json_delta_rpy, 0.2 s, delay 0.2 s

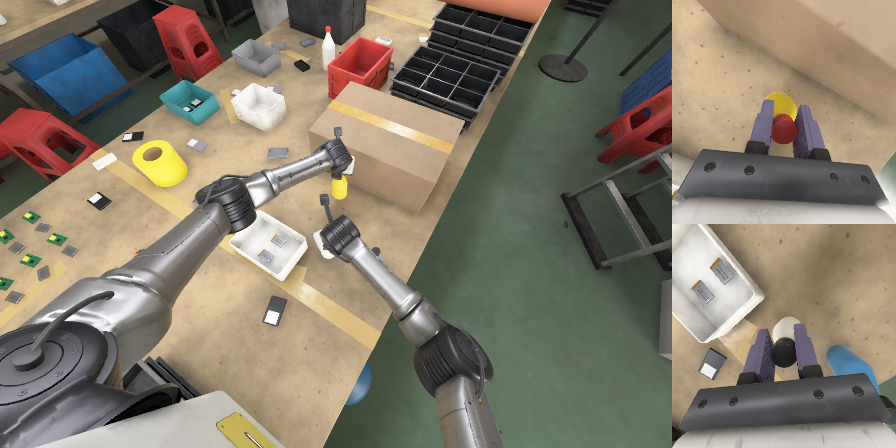R 462 232 192, 22 39 -89, 87 -49 0, 25. L 702 341 185, 43 18 -89, 38 -92 0, 25. Base. Camera 213 35 882, 38 25 -89, 55 -83 0

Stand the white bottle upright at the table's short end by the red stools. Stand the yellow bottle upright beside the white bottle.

{"right": {"position": {"x": 0.1, "y": -1.5, "z": 46.1}, "rotation": {"roll": -0.1, "pitch": 0.5, "yaw": -3.1}, "grip": 0.01}, "left": {"position": {"x": -2.7, "y": -5.0, "z": 27.8}, "rotation": {"roll": 0.0, "pitch": 0.0, "yaw": -1.7}, "grip": 0.00}}
